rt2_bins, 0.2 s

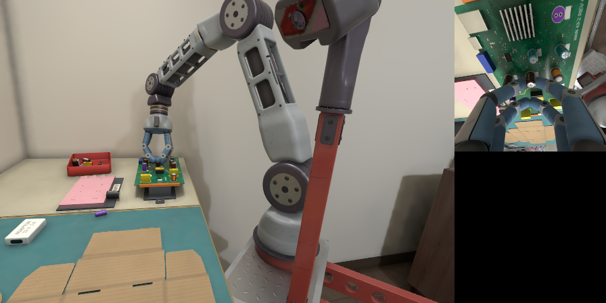R 775 0 871, -22 29 -93, -82 -57 1, 11, tips 18 -12 147, 18 15 147, -18 4 144, -18 -7 144. Base. Camera 224 591 1129, 43 -87 -26, -88 -46 8

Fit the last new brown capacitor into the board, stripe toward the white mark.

0 128 128 128 128 128 128 227 128 125 128 128 130 128 128 131 128 128 125 128 128 128 128
